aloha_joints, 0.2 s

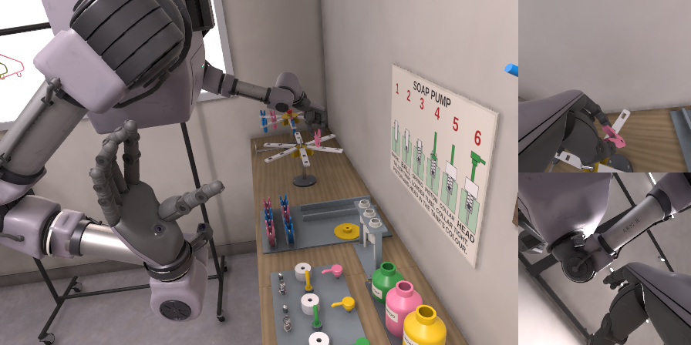R joints -60 -4 128 7 109 -10, 70 -301 586, 60 -28 75, -75 12 65, 96, tips 15 -12 123, 26 105 124, 5 106 125, -16 106 122, -40 102 103. L joints -26 58 98 21 -44 61, 382 599 251, 0 0 -100, -83 -55 0, 10, tips 15 -29 124, 22 -62 126, 5 -45 63, -12 -43 56, -28 -40 51. Torso joints 698. Base. Camera 177 -692 747, -2 90 -44, 99 -5 -14
[-0.461, 1.018, 1.713, 0.362, -0.769, 1.069, 0.10, 0.015, -0.029, 0.124, 0.022, -0.062, 0.126, 0.005, -0.045, 0.063, -0.012, -0.043, 0.056, -0.028, -0.040, 0.051, -1.047, -0.064, 2.241, 0.126, 1.907, -0.179, 1.00, 0.015, -0.012, 0.123, 0.026, 0.105, 0.124, 0.005, 0.106, 0.125, -0.016, 0.106, 0.122, -0.040, 0.102, 0.103, 0.698, 0.000, 0.000, 0.000]

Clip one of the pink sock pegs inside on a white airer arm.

[-0.331, 1.002, 1.543, 0.461, -0.754, 0.937, 0.00, 0.018, -0.042, 0.120, 0.021, -0.048, 0.121, 0.005, -0.045, 0.062, -0.012, -0.042, 0.056, -0.027, -0.040, 0.051, -1.047, -0.065, 2.241, 0.126, 1.907, -0.178, 1.00, 0.015, -0.012, 0.123, 0.026, 0.105, 0.124, 0.005, 0.106, 0.125, -0.016, 0.106, 0.122, -0.040, 0.102, 0.103, 0.698, 0.000, 0.000, 0.000]
